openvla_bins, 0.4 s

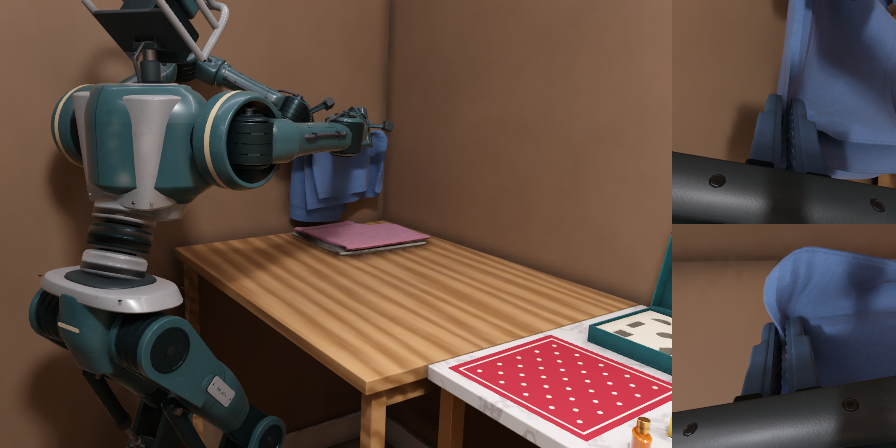R 91 -265 1932, 24 3 97, 17 98 -7, 6. L -61 -249 1835, 23 16 96, 26 94 -22, 6. Base. Camera 1227, 2 -97 -23

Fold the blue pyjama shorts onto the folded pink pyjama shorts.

129 147 130 124 129 126 12 129 147 130 128 128 128 11 128 128 128
